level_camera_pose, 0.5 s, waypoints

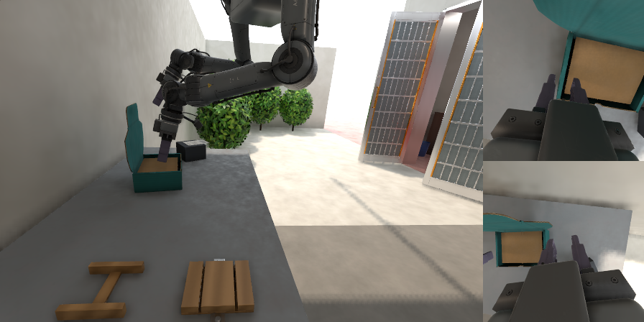R -361 87 1000, -49 85 -20, -37 0 93, 30. L -250 236 710, -25 97 -8, -26 1 96, 30. Base. Camera 362, 1 32 95, 100 -5 0
R410522500451585480463500593030 L438559428475597492474501596030 B500500500

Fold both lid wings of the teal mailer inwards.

R410521500451585480463500593028 L437558428474596493474500597030
